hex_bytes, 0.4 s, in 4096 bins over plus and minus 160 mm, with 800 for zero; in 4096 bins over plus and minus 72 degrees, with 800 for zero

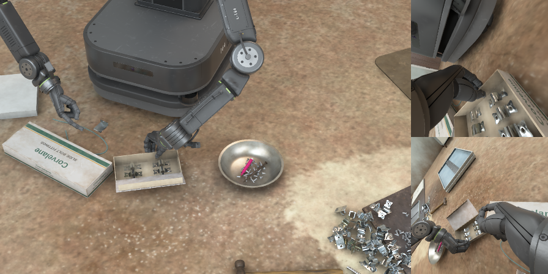R -343 1274 1376, 95 30 -5, -22 56 -80, 0, tips 27 66 80, 24 92 102, 5 34 54, -8 32 49, -18 32 46. L -140 1448 1369, -30 95 -8, 27 0 -96, 0, tips 13 -38 104, 18 -49 105, 3 -51 105, -11 -52 102, -23 -47 92. Camera 1482, 1 71 71, 100 -1 0

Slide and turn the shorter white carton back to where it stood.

800800800800800800FFF8008008008008008008008008008008008008008008007A5A1181B779806649FFF800800800800800800800800800800800800800800800
